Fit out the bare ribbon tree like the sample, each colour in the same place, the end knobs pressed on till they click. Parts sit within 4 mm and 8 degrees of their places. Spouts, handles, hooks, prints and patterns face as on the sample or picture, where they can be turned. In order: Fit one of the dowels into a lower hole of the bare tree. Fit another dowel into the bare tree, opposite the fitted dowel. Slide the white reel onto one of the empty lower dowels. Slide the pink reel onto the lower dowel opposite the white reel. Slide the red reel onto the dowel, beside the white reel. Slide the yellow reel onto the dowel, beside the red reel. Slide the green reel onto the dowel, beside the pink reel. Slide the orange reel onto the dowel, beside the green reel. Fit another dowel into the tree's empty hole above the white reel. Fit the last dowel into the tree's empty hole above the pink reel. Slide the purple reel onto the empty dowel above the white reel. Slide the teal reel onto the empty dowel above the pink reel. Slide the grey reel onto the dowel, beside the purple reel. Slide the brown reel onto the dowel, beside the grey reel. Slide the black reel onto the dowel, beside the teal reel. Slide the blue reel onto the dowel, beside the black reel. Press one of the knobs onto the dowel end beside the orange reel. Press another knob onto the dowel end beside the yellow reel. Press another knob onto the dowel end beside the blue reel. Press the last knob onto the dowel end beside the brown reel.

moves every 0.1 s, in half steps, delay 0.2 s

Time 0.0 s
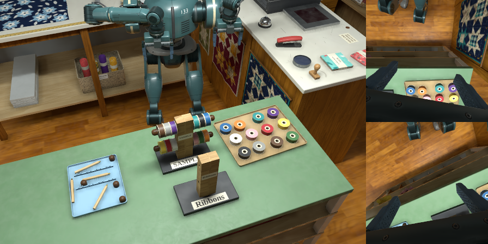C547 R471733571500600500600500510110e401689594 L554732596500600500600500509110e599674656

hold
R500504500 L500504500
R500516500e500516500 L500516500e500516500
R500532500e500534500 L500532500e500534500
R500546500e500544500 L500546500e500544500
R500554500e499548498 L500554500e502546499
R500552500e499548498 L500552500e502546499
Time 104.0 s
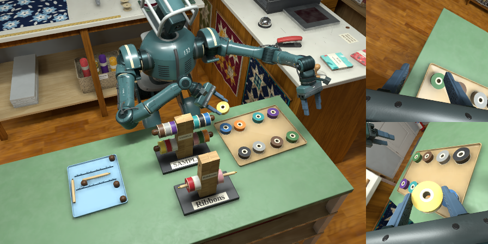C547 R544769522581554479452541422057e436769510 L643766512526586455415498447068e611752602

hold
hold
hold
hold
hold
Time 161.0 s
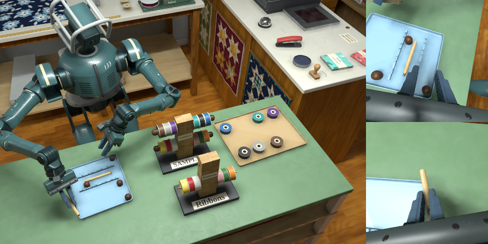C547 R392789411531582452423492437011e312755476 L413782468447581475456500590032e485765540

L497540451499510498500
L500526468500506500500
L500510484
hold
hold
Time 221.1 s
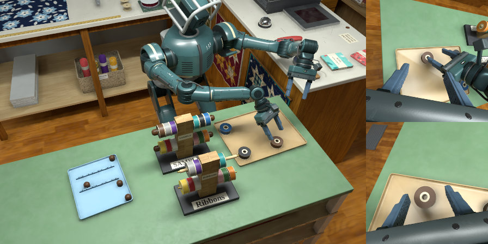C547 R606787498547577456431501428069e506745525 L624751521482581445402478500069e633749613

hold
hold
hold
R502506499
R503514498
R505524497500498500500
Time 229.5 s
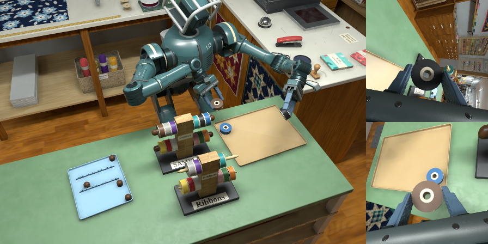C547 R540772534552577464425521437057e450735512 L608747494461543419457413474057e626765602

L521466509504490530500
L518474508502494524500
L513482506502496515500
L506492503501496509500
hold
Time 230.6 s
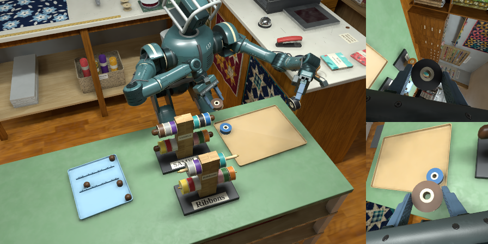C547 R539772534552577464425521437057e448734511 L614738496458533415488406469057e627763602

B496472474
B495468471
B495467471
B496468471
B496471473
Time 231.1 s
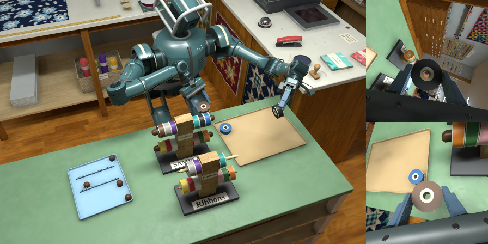C547 R521772528549577460421521443057e430734512 L593738484452533419485406470057e614763590

B496476478
B497482484
B499490490
hold
hold
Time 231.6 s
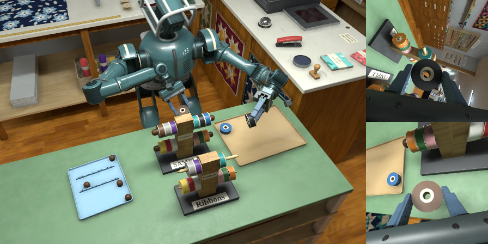C547 R498772522546577456416521450057e404735515 L564737472445533424482406472057e595763574

hold
hold
hold
R504490500503500498500 L496504493500498504500
R510482497510500497500 L489510485501496509500
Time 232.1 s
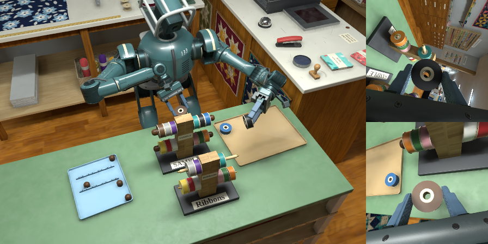C547 R497772522545577456416521451057e405735515 L564738472444533424482406472057e596763574

R515482486517500493500 L480520474502494515500
R520488475522500490500 L474526464503490521500
R520496470520500491500 L472530456505490525500
R513504474515500494500 L471528459505490525500
R505504485 L478524471502492520500
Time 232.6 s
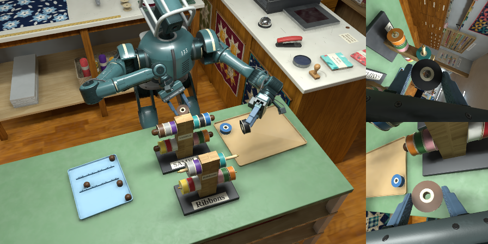C547 R500769519549580465417530454057e403736515 L560741467445528422494405470057e593767572

R501502495 L487514482501494513500
L495506491
hold
hold
R501500502
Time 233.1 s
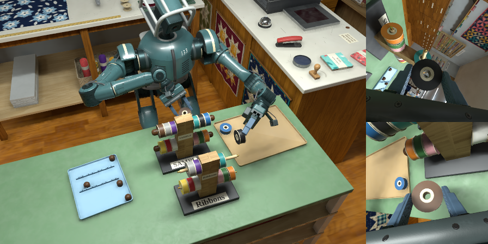C547 R502770515551580470418536456057e402739515 L556746460446522419511406468057e589771570

hold
hold
hold
R501498502 L501498502
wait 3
L502504492
L505510481
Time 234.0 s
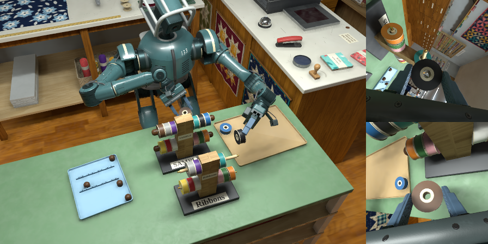C547 R502769516551580470418536456057e403738515 L556746460446522419510406468057e589771570

L508516465
L511522455502498499500
L510526450
L509524451501498497500
L503518461
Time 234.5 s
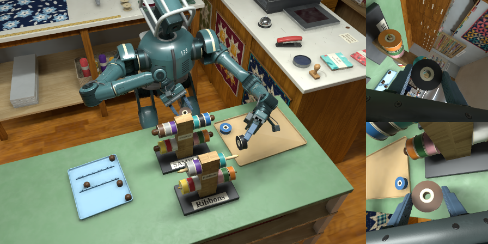C547 R502769516551580470418536456057e403738515 L557749453446523419510406467057e585769565

L494510474
L485506483
L481502490
L480500493
L483500494
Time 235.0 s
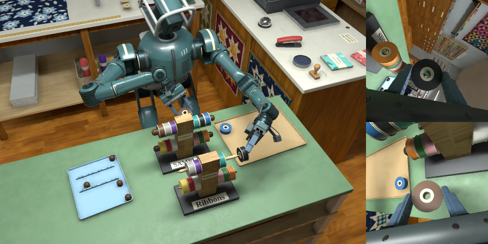C547 R502769516551580470418536456057e403738515 L556754444447524419509406467057e578766559

L486500496
L492500498
L495500499
hold
L500500500
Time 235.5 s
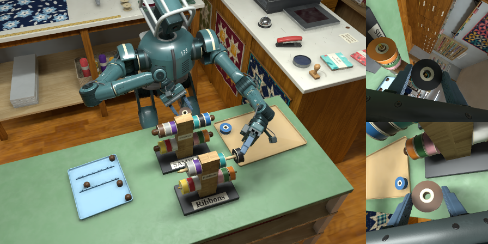C547 R502769516551580470418536456057e403738515 L553754443447524419509406467057e577766558

hold
L500500500
L492500498
L481500495
L466500490
L457500486
L455500487
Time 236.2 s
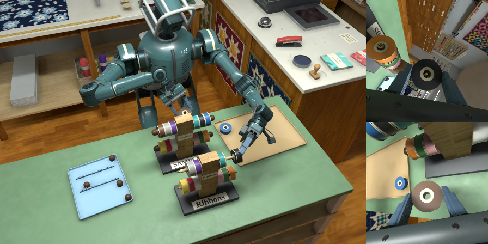C547 R502769516551580470418536456057e403738515 L550754442447523419509406467057e575765557

L463500489
L478500494
L489500497
hold
hold
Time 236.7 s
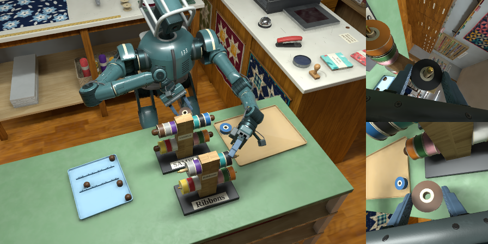C547 R502769516551580470418536456057e403738515 L541754439447523418509406467057e572765555

hold
L497500499
L498500501
L500500500500502500512
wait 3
L501500502
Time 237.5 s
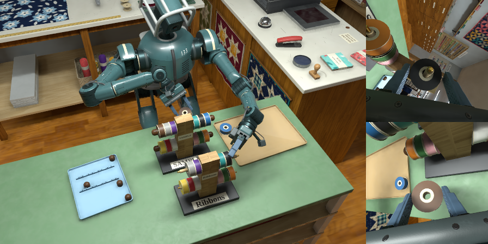C547 R502769516551580470418536456057e403738515 L541754439446523419509406467068e571765555

L504498507
L510498513
L518494527499500498500
R502498499502502499500 L523492540500500496500
R505488497505502497500 L526496552499502491500
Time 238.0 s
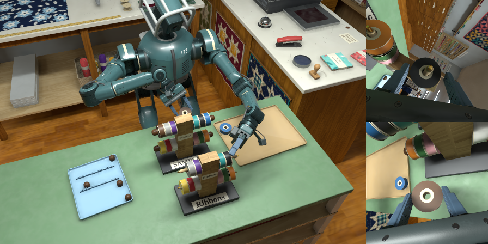C547 R502769516551580470418536456057e403738515 L542753440447523419509406467069e573766556

R509480495509500492500 L524504558497504483500
R512480484515500489500 L517516557495506475500
R513486471516500488500 L509524555494506469500
R512494470515500489500 L505530553493508465500
R508502474509502492500 L505530553492510463500e531514537
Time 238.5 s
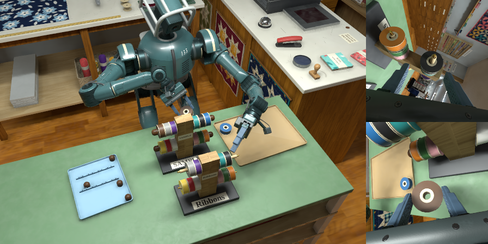C547 R504766513556580476420544460057e402740515 L548754455448529419494405470069e587771568

R503502485504502495500 L503530554492512463500e528514537
R501502495 L503532554494512462500
L505532553494512462500
L504532551495512464500
L502532552495514464500
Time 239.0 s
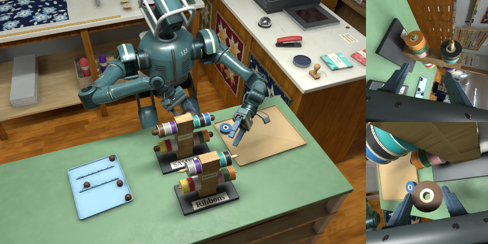C547 R506766509560578481422550463057e401742515 L549762468453539421463410478069e594773576

L502530555495516464500
L503530554496516465500
L505532553496516465500
L502530552496516465500
L502530552496518465500
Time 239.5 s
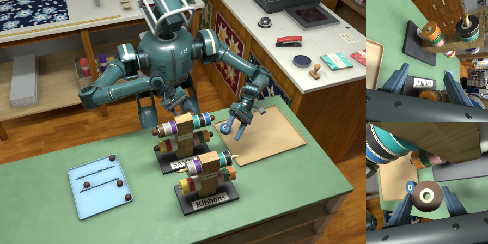C547 R506766509560578481422550463057e401742515 L550770483458551425432427489069e601773587

L502530552498518464500
L502532552499520466500
L502532555499520466500
L502530555499520466500
L502530555500522468500
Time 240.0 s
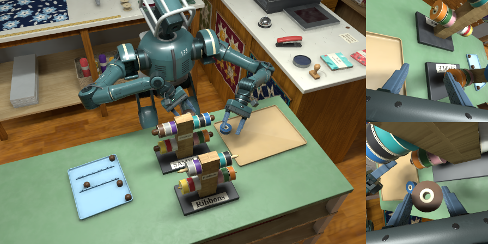C547 R506766509559578480422550463057e401742515 L551778497464561430412453504069e606771596

L502530552500522468500
L502532552500524468500
L501530553501524469500
L501528550502522471500
L501522541502518476500
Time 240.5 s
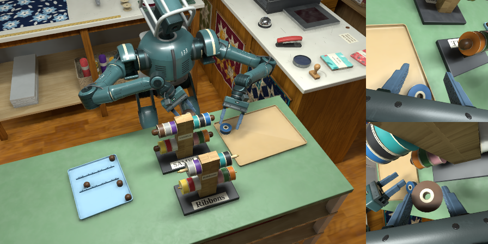C547 R506766509559578480422550463057e401742515 L552786511471571436405481523069e610769605

L501516530502514483500
L499510519501508490500
L501506509500504496500
hold
hold
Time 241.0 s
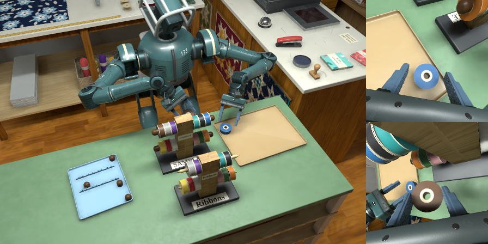C547 R506766509559578480422550463057e401742515 L552791521475577440407500538069e611767611

hold
L499506498
L496512498
L494520497
L494526497502498499500
L495528496
